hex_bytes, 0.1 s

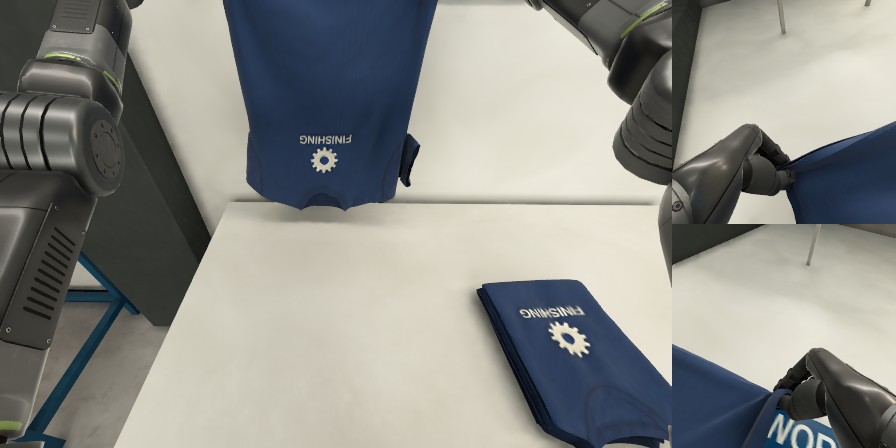R 201 -46 713, -39 25 89, -3 -96 27, 0, tips 16 38 125, 21 50 126, 5 49 125, -12 47 122, -28 49 109. L -225 -46 716, 39 25 89, -2 96 -26, 0, tips 16 -38 125, 20 -51 126, 4 -49 126, -13 -47 121, -28 -48 110. Base. Head 0 43. Camera 686, 0 69 73, 100 0 0

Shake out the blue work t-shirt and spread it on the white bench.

7F97DF80C800800800FFF8008008008008008008008008008008008008008008007F58297FA800800800FFF800800800800800800800800800800800800800800800800800800800800
